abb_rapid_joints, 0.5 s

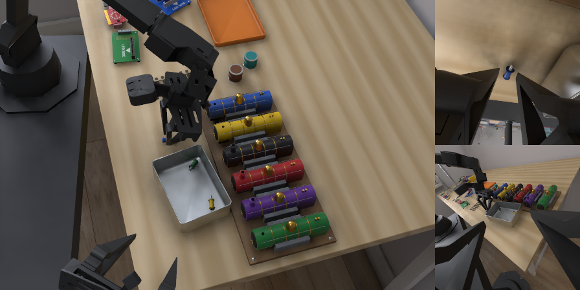R joints 56 -3 121 -16 -8 -161, 334 -54 167, 49 79 -36, 83 -55 -6, 66. L joints 29 19 98 15 79 -148, 361 249 18, -35 -10 -93, 16 -99 4, 26. Camera 373 -317 836, 9 55 -83, 100 -9 5
T_ROB_R: MoveAbsJ [55.8,-2.9,121.4,-15.5,-7.8,-161.5], vmax, fine, tool0;
T_ROB_R: g_MoveTo 66.0;
T_ROB_L: MoveAbsJ [28.5,19.1,97.7,14.8,78.9,-147.9], vmax, fine, tool0;
T_ROB_L: g_MoveTo 25.5;

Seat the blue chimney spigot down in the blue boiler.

T_ROB_L: MoveAbsJ [39.3,3.6,117.3,-5.9,50.0,-114.6], vmax, fine, tool0;
T_ROB_L: g_MoveTo 25.1;
